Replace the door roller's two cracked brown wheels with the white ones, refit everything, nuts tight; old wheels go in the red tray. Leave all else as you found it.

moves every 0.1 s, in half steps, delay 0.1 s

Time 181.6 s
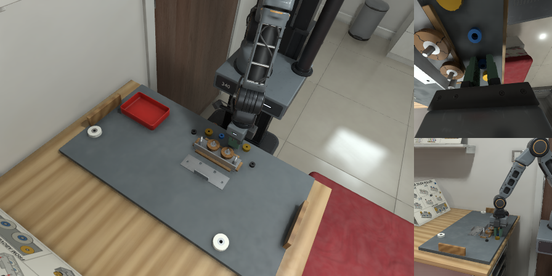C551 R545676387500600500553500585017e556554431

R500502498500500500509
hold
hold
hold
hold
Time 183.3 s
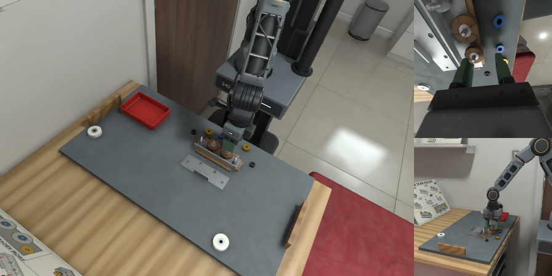C551 R539666377500600500553500585047e555552434

R491508486
hold
hold
hold
hold
hold
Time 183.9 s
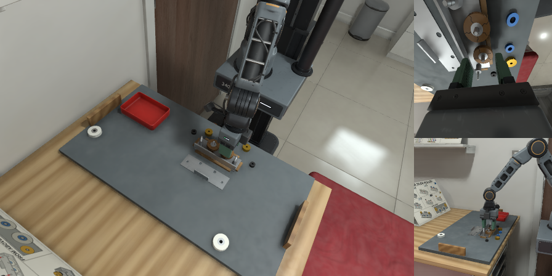C551 R537667375500600500553500585047e554555430

hold
R500512500
R500524500
R500530500
R500530500
R500524500
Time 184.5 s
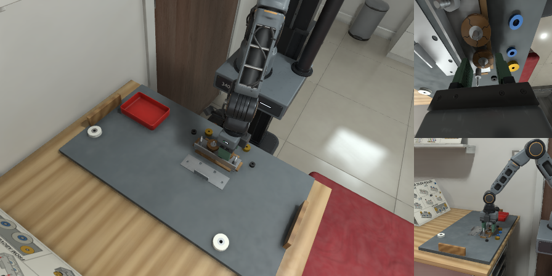C551 R537672375500600500553500585047e553556428

R500516500
hold
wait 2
R500500500500500500460
R500500500500500500460
R500500500500500500460
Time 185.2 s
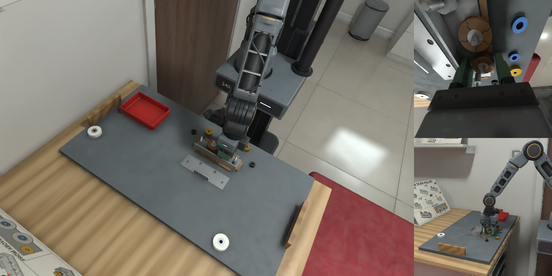C551 R537674375500600500553500585047e552558426

hold
R500500500500500500490
R500500500500500500490
R500500500500500500490
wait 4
R500490500
R500478500
R500464500
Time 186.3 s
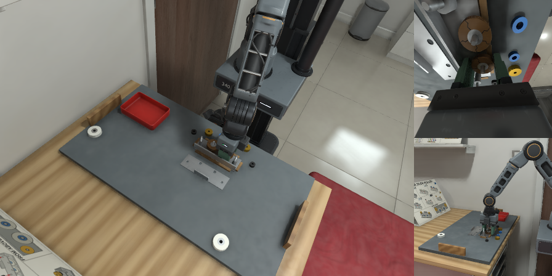C551 R537674375500600500553500585041e552558426

R496456503
R477458515
R451464528
R419474545
R395482558
